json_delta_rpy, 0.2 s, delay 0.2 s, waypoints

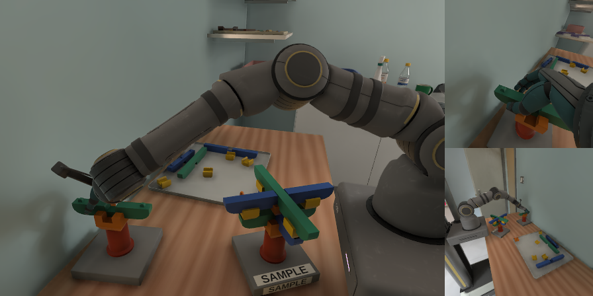R 683 112 146, 61 11 -79, 17 -98 0, 31, tips 12 18 104, 17 61 105, 3 63 105. Base. Camera 304 483 492, 23 -88 -42, -96 -26 2

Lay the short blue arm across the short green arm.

{"arm": {"position": {"x": 2.9, "y": -9.6, "z": 27.9}, "rotation": {"roll": 0.0, "pitch": -1.0, "yaw": 0.0}, "grip": 0.40, "thumb": {"thumb_x": 0.1, "thumb_y": -1.2, "thumb_z": 0.0}, "index": {"index_x": 0.0, "index_y": 0.8, "index_z": 0.0}, "middle": {"middle_x": 0.0, "middle_y": -0.3, "middle_z": 0.0}}, "base": {"forward": 0.0, "left": -0.2, "turn_left": 0.0}}
